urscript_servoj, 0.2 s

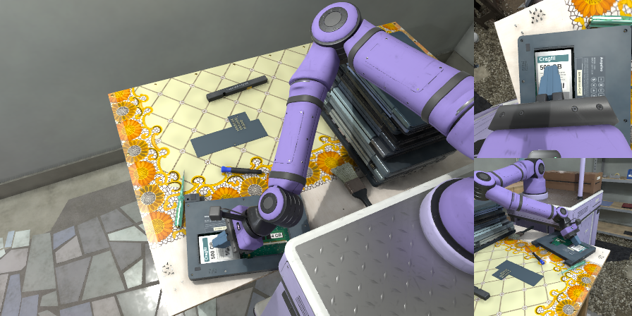R joints -3 93 56 133 15 -54 85, 450 384 47, 10 68 -73, 99 -16 0, 0. Camera 214 471 798, 50 -24 -83, -39 -92 4
servoj([-0.0448, 1.6261, 0.9752, 2.3165, 0.2619, -0.9503, 1.4822])
rq_move(255)

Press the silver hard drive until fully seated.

servoj([-0.0547, 1.6322, 0.9763, 2.2976, 0.2626, -0.9432, 1.4805])
